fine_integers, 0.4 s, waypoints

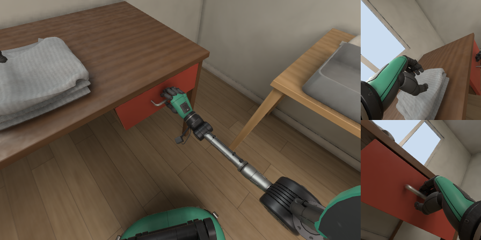R 629 -63 694, 78 47 -40, 34 21 92, 24, tips 15 27 124, 21 64 125, 4 66 125, -13 68 121, -27 70 109. L 490 282 985, 50 -18 -85, -80 29 -53, 35, tips 15 -22 125, 21 -72 125, 4 -72 125, -12 -73 121, -28 -74 109. Base. Head -12 42. Camera 181 -18 1184, 55 -15 -82, -20 -98 5
62936,-6329,69381,11053,19657,12825,2352,1465,2674,12417,2052,6409,12509,401,6642,12484,-1267,6766,12146,-2748,6976,10939,48983,28198,98511,-15737,22487,-6394,3538,1488,-2174,12460,2099,-7230,12548,391,-7195,12503,-1247,-7276,12121,-2789,-7399,10901,0,0,0,-2079,7338

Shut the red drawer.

62805,-6485,70086,11105,19752,12731,6341,1472,1633,12414,2050,9739,12364,374,9281,12545,-1267,7866,12146,-2752,8040,10931,49052,28251,98466,-15745,22493,-6398,3563,1463,-2100,12509,2071,-7290,12563,444,-7195,12576,-1245,-7281,12117,-2783,-7405,10898,5,4,2,-2077,7335
